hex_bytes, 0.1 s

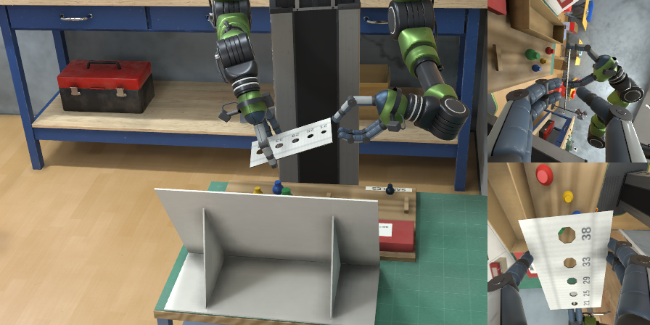R 7 918 1637, 34 94 1, 6 -3 100, 106, tips 0 -62 146, 12 61 147, -12 62 147. L 166 864 1625, -94 34 6, -34 -94 1, 22, tips 0 20 145, 12 -19 147, -12 -19 147. Base. Camera 1074, -3 50 86, 100 7 0

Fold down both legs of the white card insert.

80080080080080080045B8008008008008008008008008007FC7F28207EC7F87EAD3F800800800800800800800800800800800800
